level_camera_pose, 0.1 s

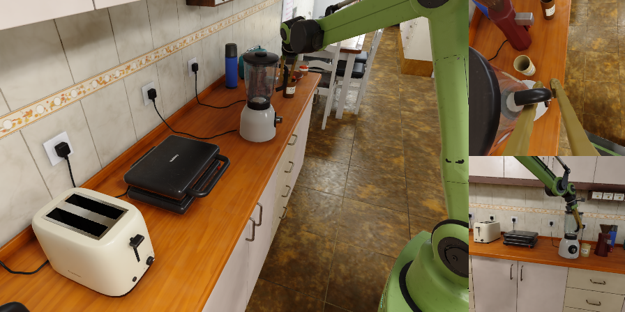R 214 456 1222, 3 87 50, 100 2 -9, 13. Camera 728, 0 57 82, 100 0 0
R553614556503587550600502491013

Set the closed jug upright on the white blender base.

R553615556504587549600500491036
